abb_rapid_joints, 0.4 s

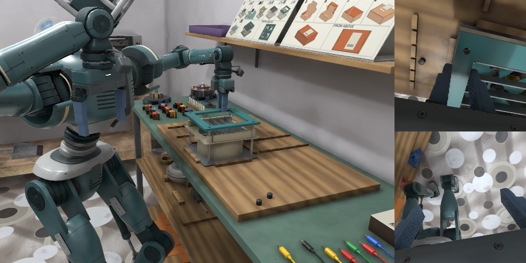R joints 113 68 -75 126 -60 113 -114, 299 -268 1099, 0 0 -100, 0 -100 0, 110. L joints 82 96 -71 126 -83 98 78, 302 406 970, 1 1 -100, 74 -67 0, 24. Torso joints 350. Base. Camera 814 -831 1333, -43 84 -33, 89 45 1
T_ROB_R: MoveAbsJ [113.0,68.0,-75.0,126.2,-59.7,112.8,-114.4], vmax, fine, tool0;
T_ROB_R: g_MoveTo 110.0;
T_ROB_L: MoveAbsJ [81.8,96.2,-71.1,126.4,-83.5,98.1,78.4], vmax, fine, tool0;
T_ROB_L: g_MoveTo 24.3;
Set_torso [349.5];
Set_base [0.0,0.0,0.0];

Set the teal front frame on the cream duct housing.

T_ROB_L: MoveAbsJ [80.7,96.7,-72.1,126.6,-84.4,96.1,78.0], vmax, fine, tool0;
T_ROB_L: g_MoveTo 0.1;
